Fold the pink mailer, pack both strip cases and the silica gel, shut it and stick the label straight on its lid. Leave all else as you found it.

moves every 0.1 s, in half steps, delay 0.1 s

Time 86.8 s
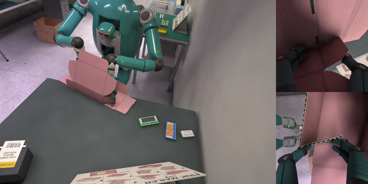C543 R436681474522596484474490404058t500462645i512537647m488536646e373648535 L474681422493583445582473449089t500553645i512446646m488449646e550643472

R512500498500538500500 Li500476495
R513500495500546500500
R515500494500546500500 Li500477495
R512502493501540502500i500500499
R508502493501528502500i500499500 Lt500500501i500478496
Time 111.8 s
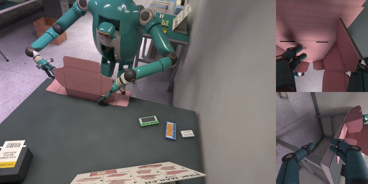C543 R375695478574553458546415474040t500471645i512528646m488528646e357648572 L467683430431573498494491401090t500552646i512441645m488450647e569630472

hold
hold
hold
R513512489 L504528500i500505501
R529522480 Lt500501500m500498500
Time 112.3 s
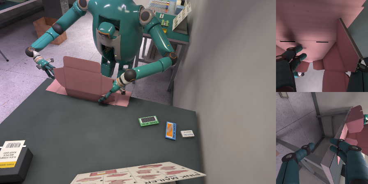C543 R375696478573553458546415474040t500471645i512528646m488528646e357648572 L467683430431573497494490401090t500552646i512441645m488450647e569630472

R536528476 Lt500503500i500504502m500496500
R532522477 Lt500504500i500504502m500495500
R521488483499500496500 Li500505502
R505452490495496493500 Li500505502
R500426489487480494500m500502501 Li500506503
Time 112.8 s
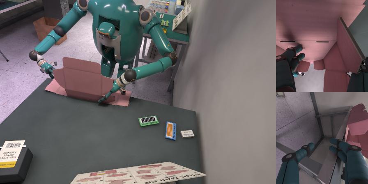C543 R383699474574552458545414474039t500471645i512528646m488527646e360651568 L467683430431572497494491401096t500556646i512441645m488445647e569631472

R508414482481464496500
R522408468482458498500 Li500507503
R537410458487462501500m500502500e488462423 L502528499
R556416455498468505500 Li500508503
R564428461508476510500
